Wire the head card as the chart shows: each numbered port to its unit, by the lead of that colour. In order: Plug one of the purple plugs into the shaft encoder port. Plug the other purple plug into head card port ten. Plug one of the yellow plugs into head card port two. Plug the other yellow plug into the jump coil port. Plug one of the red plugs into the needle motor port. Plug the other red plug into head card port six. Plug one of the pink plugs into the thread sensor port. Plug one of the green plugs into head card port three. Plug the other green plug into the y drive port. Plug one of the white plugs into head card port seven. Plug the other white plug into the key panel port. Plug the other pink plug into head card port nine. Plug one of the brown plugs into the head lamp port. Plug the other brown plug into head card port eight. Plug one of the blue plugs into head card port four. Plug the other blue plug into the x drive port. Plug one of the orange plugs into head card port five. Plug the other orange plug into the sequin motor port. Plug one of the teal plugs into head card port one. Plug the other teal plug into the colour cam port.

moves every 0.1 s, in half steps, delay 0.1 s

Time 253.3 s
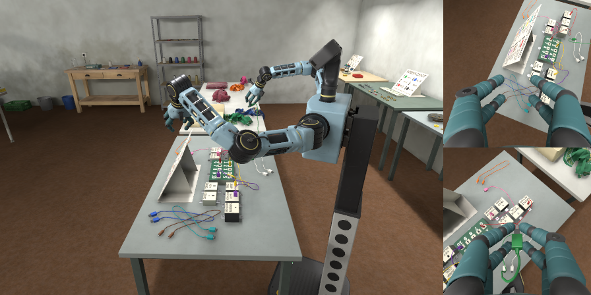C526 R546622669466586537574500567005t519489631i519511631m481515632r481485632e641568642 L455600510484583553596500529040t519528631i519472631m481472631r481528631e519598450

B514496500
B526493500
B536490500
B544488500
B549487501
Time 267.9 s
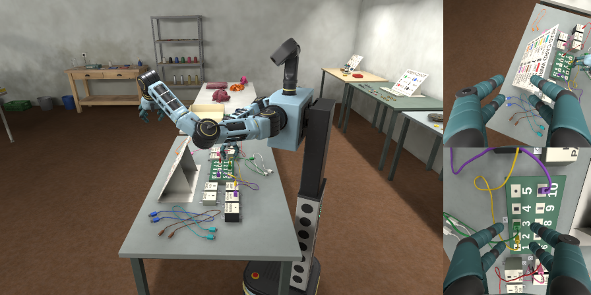C526 R510686612499600502400499507040t519472631i519528631m481528631r481472631e565626664 L422600540484583553596500529040t519528631i519472631m481472631r481528631e486598480

hold
hold
hold
hold
hold
R504492500 L504490500
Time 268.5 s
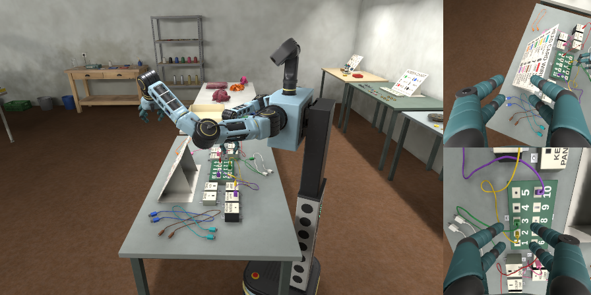C526 R510680612500600500400500507040t519472631i519528631m481528631r481472631e565623666 L422600540484583553596500529040t519528631i519472631m481472631r481528631e486598480

R503478501e497480499 L504478500e498480505
R503460501e497462499 L503458501e498462505
R503442501e497446499 L504442503e497446506
R504436500e497442499 L505434502e497440508
R504440500e497444499 L505438502e497442506
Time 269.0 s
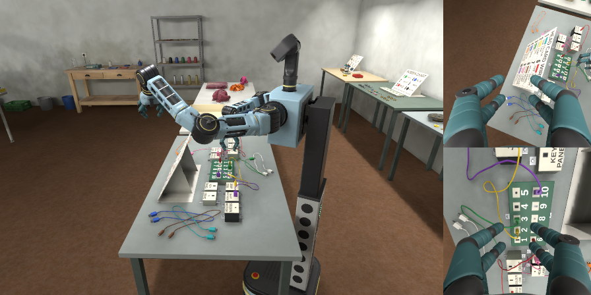C526 R510674612500600500400500507040t519472631i519528631m481528631r481472631e565618666 L422593540484583553596500529040t519528631i519472631m481472631r481528631e485593481

R503444501e497448499 L505442502e498446505
R501452502e499452498 L504450503e497452504
R501450502e499450498 L503448501e499450503
R503450501e499448498 L503450501e499448503
R504456500e499450498 L504456500e501452497
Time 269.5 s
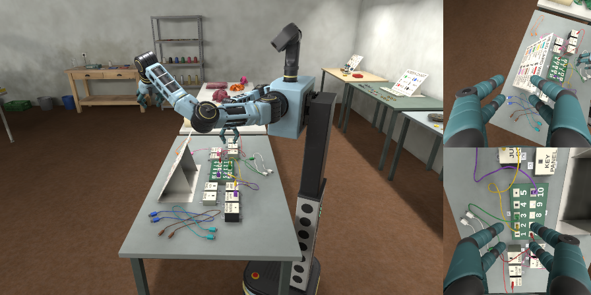C526 R510663612500600500400500507040t519472631i519528631m481528631r481472631e565607666 L422582540484583553596500529040t519528631i519472631m481472631r481528631e485582481

R504472500e499464498 L505472502e500466496
Re499482498 L505486502e500484500
hold
hold
hold
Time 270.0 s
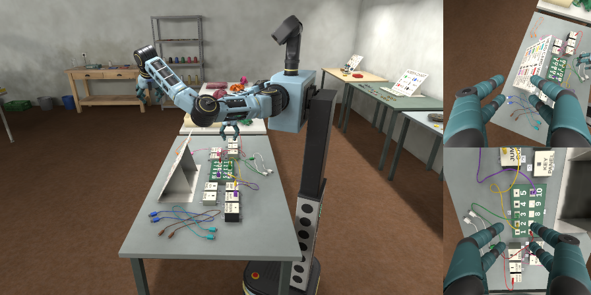C526 R510658612500600500400500507040t519472631i519528631m481528631r481472631e565601666 L422578540484583553596500529040t519528631i519472631m481472631r481528631e486576480

hold
hold
hold
R505500504500506500500
R506502511502514499500
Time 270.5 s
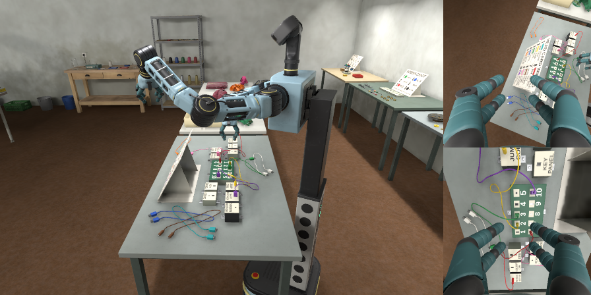C526 R510658612500600500400500507040t519472631i519528631m481528631r481472631e565601666 L422577540484583553596500529040t519528631i519472631m481472631r481528631e486576480

R509506518504528498500
R513508525505544497500e507496505
R517512532507560496500e508494507
R521514541512574496500e513490511
R525518548514588497500e516492514 L504498500
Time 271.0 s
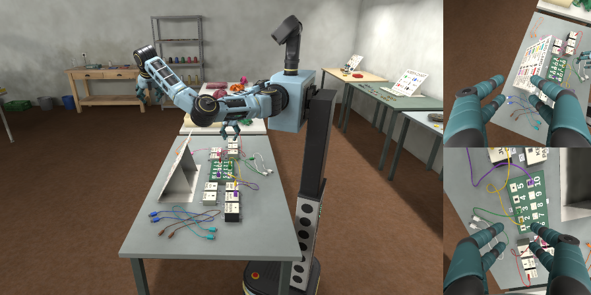C526 R512660616502600503406501533040t519472631i519528631m481528631r481472631e567600667 L422577540484583553596500529040t519528631i519472631m481472631r481528631e486576480

R529518555517600498500e519492515
R532520560518610500500e523490517
R537520566521620501500e525490518
R542522571524630503500e528488519
R545520573528638506500e528486519
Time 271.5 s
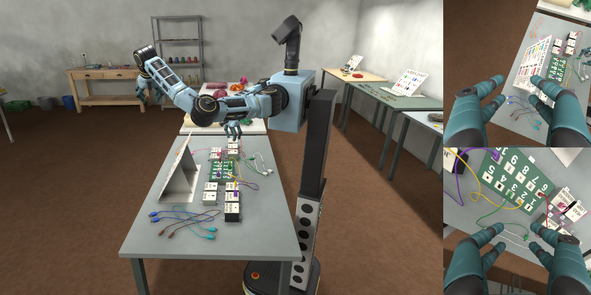C526 R518664628508599511453494588040t519472631i519528631m481528631r481472631e571599671 L422577540484583553596500529040t519528631i519472631m481472631r481528631e486576480

R548520574531642508500e530488518
R552520574535644511500e530486518
R554518573539646514500e532488517
R556516572542646516500e531488516
R558514571543644518500e532490515
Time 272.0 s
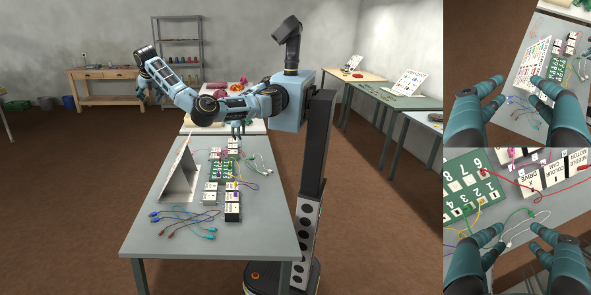C526 R528668644518596521549473583040t519472631i519528631m481528631r481472631e578596675 L422577540484583553596500529040t519528631i519472631m481472631r481528631e486576480

R559512566544638520500e532490513
R560512563546632519500e532490513
R557510558546626519500e528490510
R555508553544618520500e525488509
R552506547542608521500e524490508
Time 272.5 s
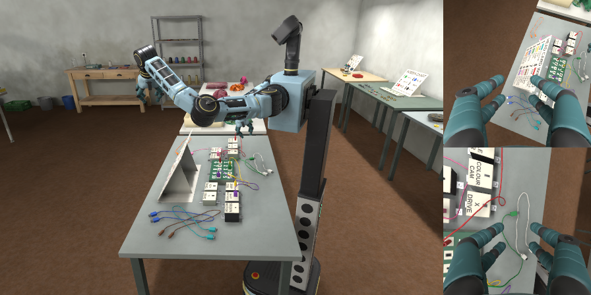C526 R539671657529592528596471497040t519472631i519528631m481528631r481472631e585594678 L422577540484583553596500529040t519528631i519472631m481472631r481528631e486576480

R546504541541596519500e522492507
R544504536538584516500e521498505
R538502530532572513500e515498503
R533502524526558511500e513494504
R524502517521544509500
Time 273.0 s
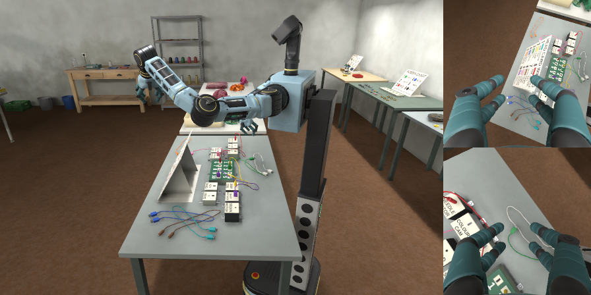C526 R548672665537588531575492435040t519472631i519528631m481528631r481472631e591592679 L422577540484583553596500529040t519528631i519472631m481472631r481528631e486576480

R517500511514530506500
hold
R506500503503508501500
hold
hold
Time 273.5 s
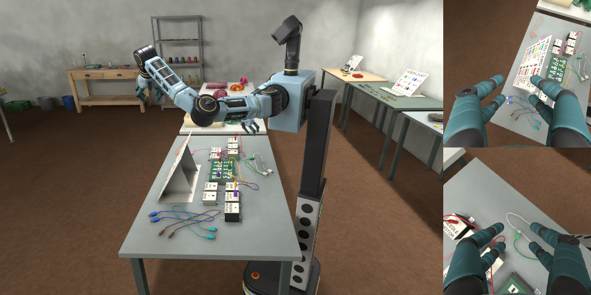C526 R551672667539587531563500422040t519472631i519528631m481528631r481472631e592592680 L422577540484583553596500529040t519528631i519472631m481472631r481528631e486576480

hold
R502522499
R501546497500498500500
R503580496
R504604498t500504500i500496500m500496500r500504500
R502620499t500507499i500490498m500489498r500511498
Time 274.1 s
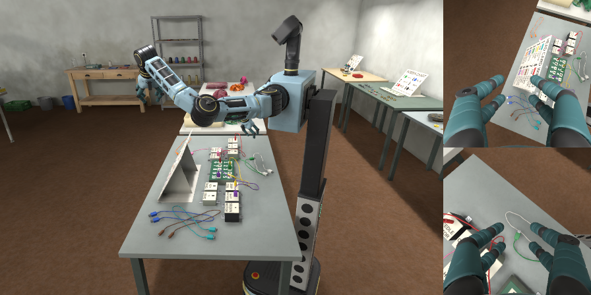C526 R551678667539586531563499422040t519472631i519528631m481528631r481472631e590594679 L422577540484583553596500529040t519528631i519472631m481472631r481528631e486576480

R502624499t500504500i500496500m500496500r500503500
R504610498t500509498i500487497m500487497r500514496
R504588498t500499501i500502501m500503501r500497501
R502554499
Rt500496501
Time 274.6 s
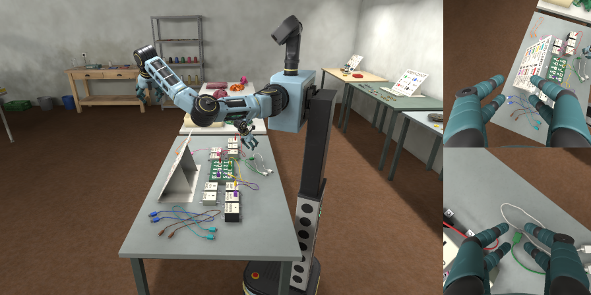C526 R551701667540586531563499422022t519480630i519518629m481518630r481483629e584605673 L422577540484583553596500529040t519528631i519472631m481472631r481528631e486576480

Rt500498500
Rm500501500r500499500
R503500501501500502500
hold
hold
hold
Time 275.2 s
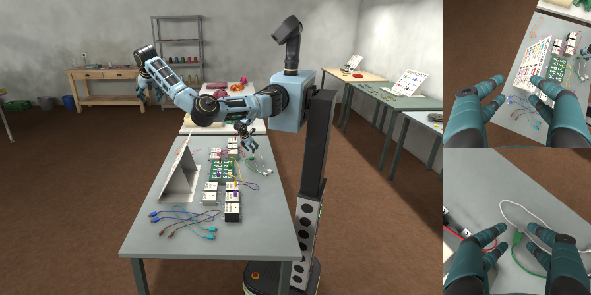C526 R551705667539587532563500423032t519476631i519524631m481524631r481476631e583607673 L422577540484583553596500529040t519528631i519472631m481472631r481528631e486576480

R504502500500508500500
R507504501500518500500
R510510502500530500500
R511512503500538500500
R513516504500544500500
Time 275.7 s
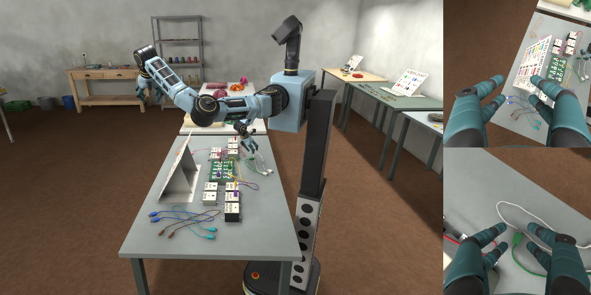C526 R552706667542586528555500416032t519476631i519524631m481524631r481476631e583608672 L422577540484583553596500529040t519528631i519472631m481472631r481528631e486576480

R513518504500546500500
R512528505500540500500
R511538503500532500500
R505544502501520502500
R504544500
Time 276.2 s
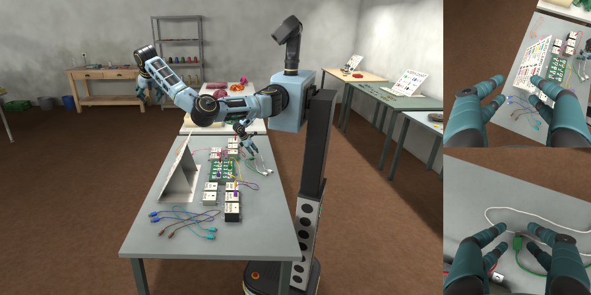C526 R554711668548586515529500404032t519476631i519524631m481524631r481476631e583611670 L422577540484583553596500529040t519528631i519472631m481472631r481528631e486576480

R502538499
R504532498
R502524499
R503518501
hold
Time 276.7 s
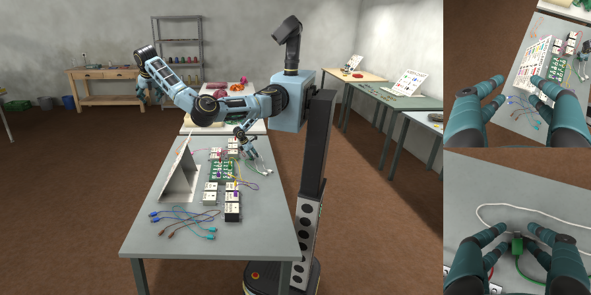C526 R554719668548586514527500404032t519476631i519524631m481524631r481476631e581616667 L422577540484583553596500529040t519528631i519472631m481472631r481528631e486576480

Rt500505500i500495500m500495500r500505500
hold
Rt500505500r500505500
Rt500505500i500495500m500495500r500505500
Rt500505500i500495500m500495500r500505500
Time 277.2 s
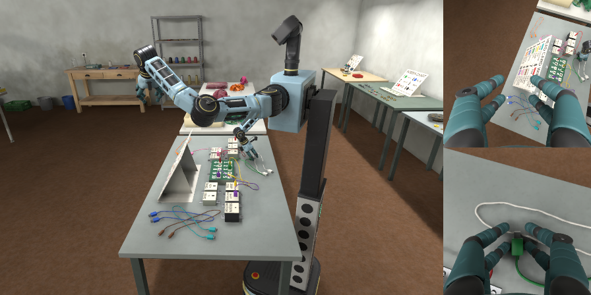C526 R554719668548587514527500404022t519481631i519520631m481520631r481481631e580616666 L422577540484583553596500529040t519528631i519472631m481472631r481528631e486576480

Rt500505500i500495500m500495500r500505500
Rt500505500i500495500m500495500r500505500
Rt500505500i500495500m500500499r500501500
Rt500505500i500495500m500500499
Rt500505500i500495500r500500499
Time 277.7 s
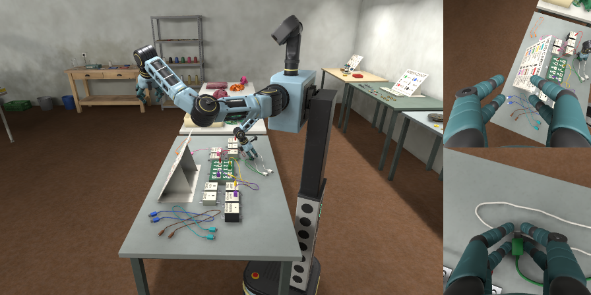C526 R554719668548587514527501404008t519489631i519513631m481518631r481484632e580616666 L422577540484583553596500529040t519528631i519472631m481472631r481528631e486576480

Rt500505500i500495500
Rt500505500i500495500m500500501
Ri500495500m500501500
Rt500503498i500495497m500495498r500506498
Rt500507496i500489494m500488496r500513496
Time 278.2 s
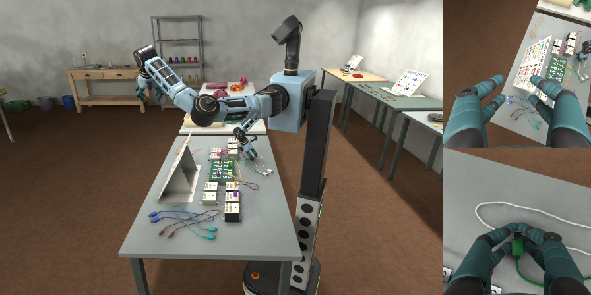C526 R554719668548587514527500404000t519494632i519508632m481518631r481483631e580616666 L422577540484583553596500529040t519528631i519472631m481472631r481528631e486576480

Rt500504497i500493496m500489497r500511497
Rt500499499i500499499m500492499r500507499
R502494499t500495500i500503500m500493500r500504500
R503488501i500504500m500493500e496490505
R505476504500496500500t500497501i500503501m500492500r500506500
R507466510500490500500m500491499r500508499
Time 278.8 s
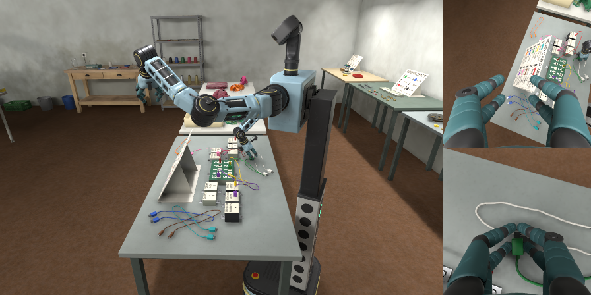C526 R554719668548587514527500404001t519491630i519509630m481517632r481484632e580616666 L422577540484583553596500529040t519528631i519472631m481472631r481528631e486576480

R516466526499474498500m500490498r500509498
R523474544499456498500m500489497r500510497
R530484557499442498500m500488497r500511497
R530494561500436500500m500488496r500512496
R531502563500434500500m500487495r500513496
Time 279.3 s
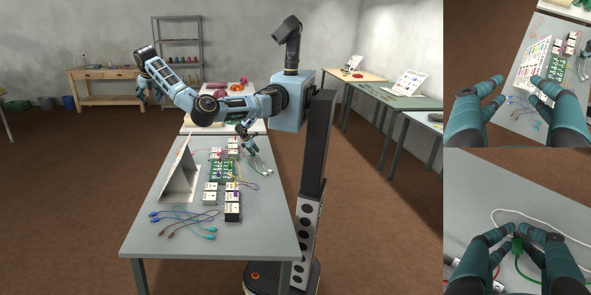C526 R557713674544586523546500411005t519490631i519510631m481516633r481484633e584610671 L422577540484583553596500529040t519528631i519472631m481472631r481528631e486576480

R529512559500436500500m500486494r500514495
R521524545500450500500m500485494r500515494
R515534528500468500500m500485494r500516494
R509532513m500484493r500517493
R505522504r500518493
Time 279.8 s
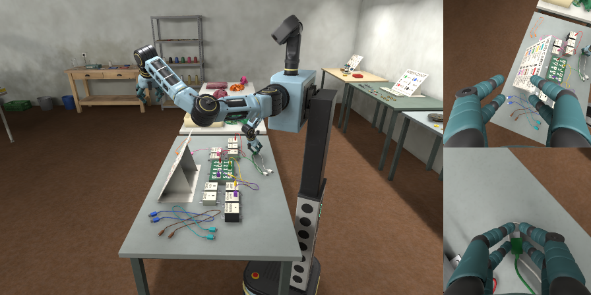C526 R561716685533586538577499436005t519490631i519510631m481515633r481484633e589608674 L422577540484583553596500529040t519528631i519472631m481472631r481528631e486576480

Rm500483492r500519492
R502506499m500482492r500519492
Rm500481491r500520491
Rm500480491r500521491
Rm500479490r500521490
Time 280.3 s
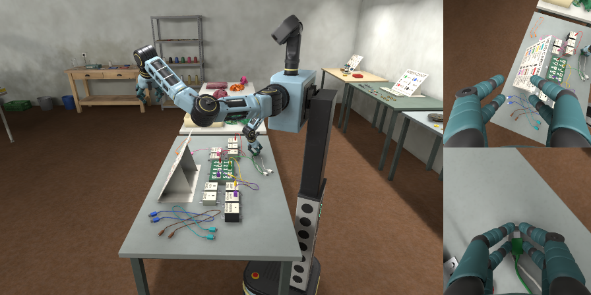C526 R561719686531586540578500438005t519490631i519510631m481515633r481485632e589610673 L422577540484583553596500529040t519528631i519472631m481472631r481528631e486576480

Rm500478490r500522490
Rm500477489r500523490
Rm500476489r500523490
Rt500488500i500512500m500488491r500512492
Rt500482500i500518500m500495492r500504493
Rm500497493r500502494
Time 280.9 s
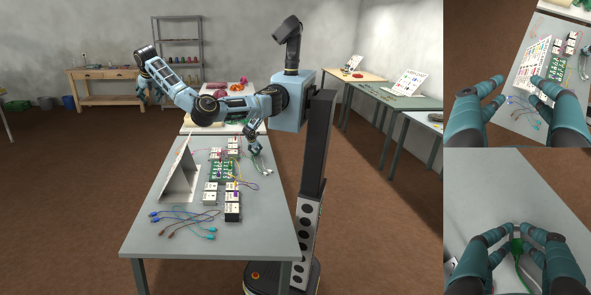C526 R561719686531586540578500438014t519484631i519515632m481516631r481485631e589610673 L422577540484583553596500529040t519528631i519472631m481472631r481528631e486576480

Rm500499494r500500495
Rm500501497r500498498
Rm500503499r500496499
Rm500505501r500495501
Rm500508504r500493503
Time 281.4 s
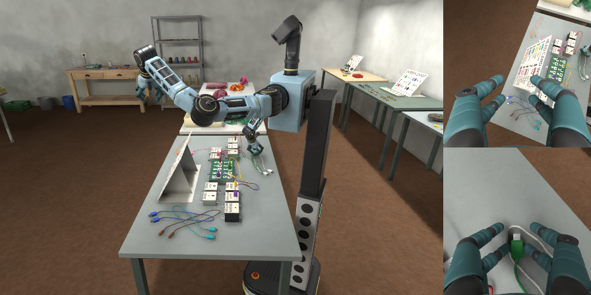C526 R561720686531586539578500438040t519472631i519528631m481518626r481481627e589610672 L422577540484583553596500529040t519528631i519472631m481472631r481528631e486576480

Rm500508505r500492504
Rm500507504
hold
Rr500498501
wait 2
R502484499
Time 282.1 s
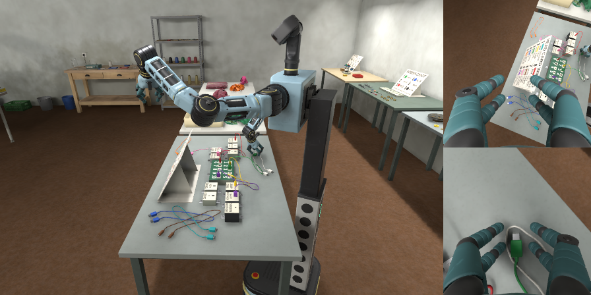C526 R561720686531586539578500438040t519472631i519528631m481527631r481473631e589610672 L422577540484583553596500529040t519528631i519472631m481472631r481528631e486576480

R502466499499498503500r500499501
R503438501
R504422500
R504434500
hold
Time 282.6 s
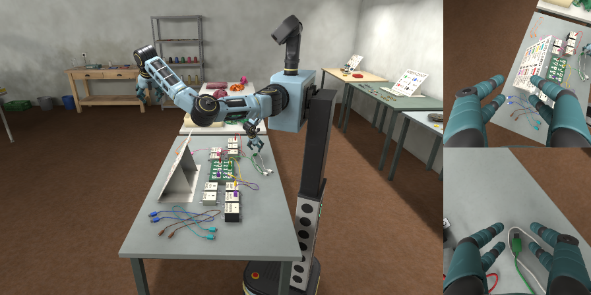C526 R561710686530587539579501439040t519472631i519528631m481528631r481471632e593605676 L422577540484583553596500529040t519528631i519472631m481472631r481528631e486576480

hold
hold
hold
hold
R509476500501502497500
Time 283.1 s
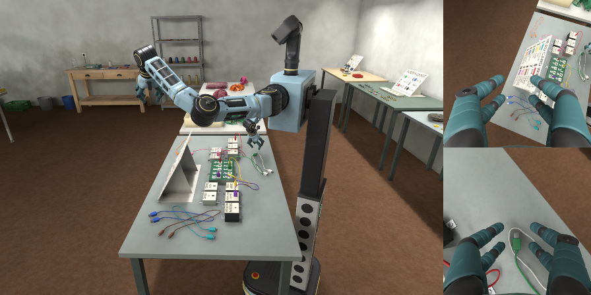C526 R561707686530587539579500438040t519472631i519528631m481528631r481471632e595602677 L422577540484583553596500529040t519528631i519472631m481472631r481528631e486576480

R518450500e518470513
R527416500503502496500
R536394499504504495500
R546382498510508493500
R557384497514514488500
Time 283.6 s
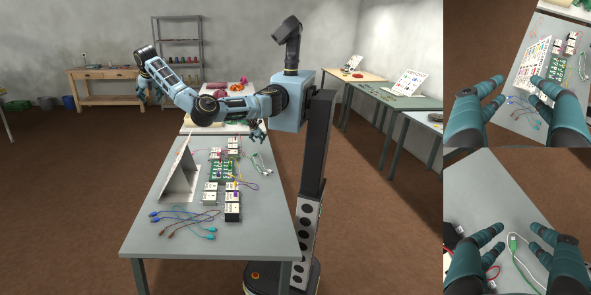C526 R565694686532586540578500437040t519472631i519528631m481528631r481471632e601596680 L422577540484583553596500529040t519528631i519472631m481472631r481528631e486576480

R577406496522524477500
R592434495529532469500
R592464495527530470500
R584484497519520476500
R557494497
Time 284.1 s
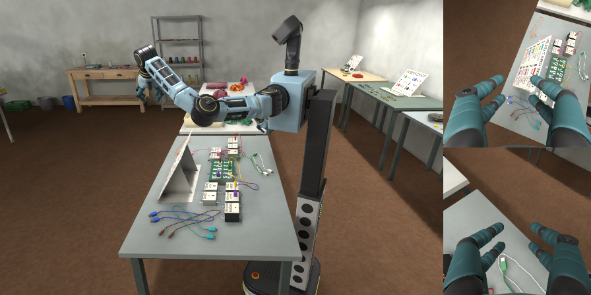C526 R581678685551573546567500426040t519472631i519528631m481528631r481471632e610590681 L422577540484583553596500529040t519528631i519472631m481472631r481528631e485576481

R533498498505504493500
hold
R504500500502502499500
hold
hold
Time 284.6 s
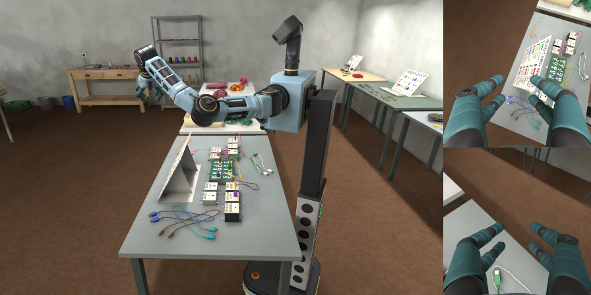C526 R587677685555569547564500424040t519472631i519528631m481528631r481471632e612591680 L422577540484583553596500529040t519528631i519472631m481472631r481528631e485576480

hold
B500500501
B500500508
B499500523
B498499540
B497499554
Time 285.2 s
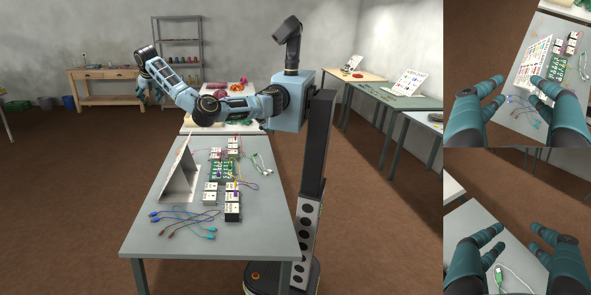C526 R583678686554569548566500425040t519472631i519528631m481528631r481471632e609591681 L423577536483583553595500532040t519528631i519472631m481472631r481528631e488576478

B497499564
B496499571
B496499574
B496499572
B497499565
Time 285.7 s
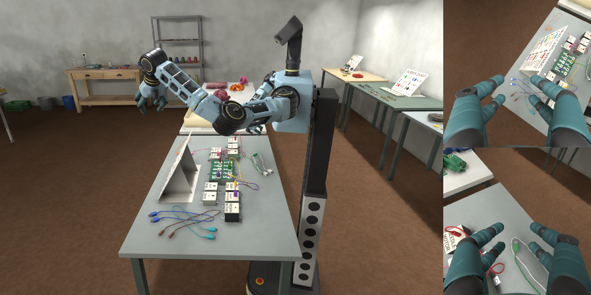C526 R555677680542569559582500442040t519472631i519528631m481528631r481471632e581591681 L433577497471583548585500552040t519528631i519472631m481472631r481528631e509576456

B497499554
B498500541
B499500525
hold
hold
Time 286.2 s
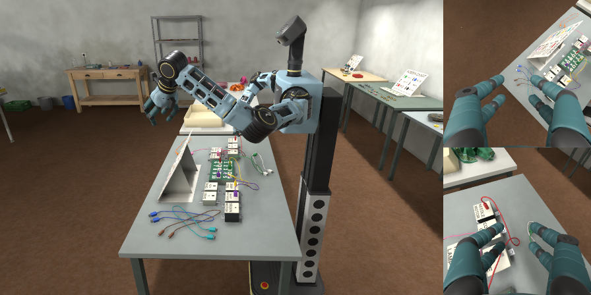C526 R535677671531569565590500457040t519472631i519528631m481528631r481471632e560591677 L446577470463583542575500566040t519528631i519472631m481472631r481528631e529576443

hold
hold
hold
hold
hold
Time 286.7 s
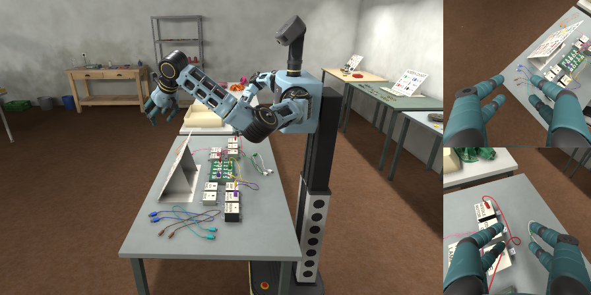C526 R535678671531569565591500457040t519472631i519528631m481528631r481471632e560591677 L446577470463583542575500566040t519528631i519472631m481472631r481528631e529576443

hold
hold
R525500514505502497500
R549500524514506493500
R571504533530516484500
